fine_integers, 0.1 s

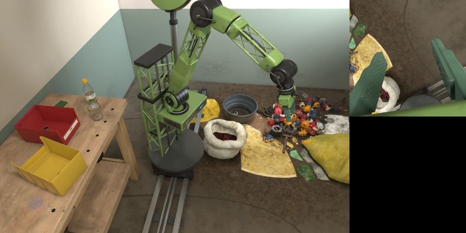R 820 -90 1082, 34 1 -94, 3 -100 0, 62. Base. Camera 921 -1107 1948, -46 57 -68, 82 57 -8
82023,-8966,108246,-30903,-403,-5497,6185,0,0,0

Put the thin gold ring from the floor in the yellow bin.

82013,-8982,108254,-30867,-410,-5518,6185,0,-1,1164
